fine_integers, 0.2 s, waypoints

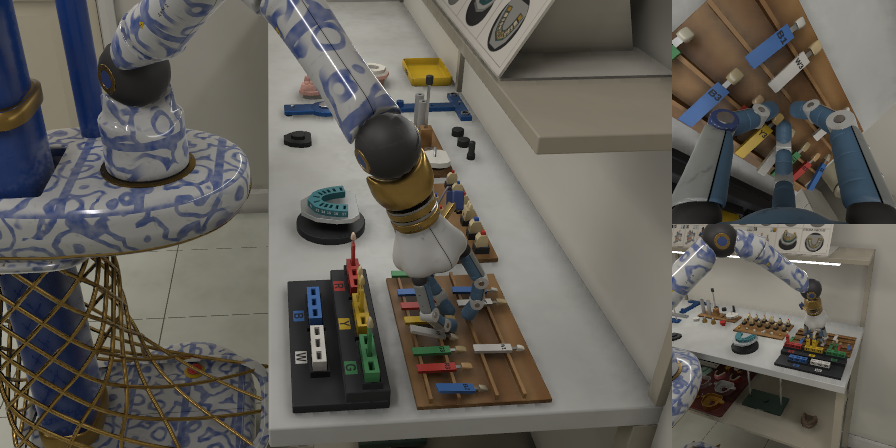R 500 -415 25, 38 -5 -93, 35 -92 19, 15, tips 0 -15 147, 13 8 147, -13 7 146. Base. Camera 285 -1126 596, 8 85 -52, 100 -8 0
50044,-41541,2494,29066,5859,5517,1464,0,-1547,14671,1299,797,14689,-1336,735,14642,0,0,0

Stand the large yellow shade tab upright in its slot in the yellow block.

50031,-41559,2251,29049,5854,5517,1488,0,-1554,14671,1295,800,14692,-1361,730,14651,2,2,0
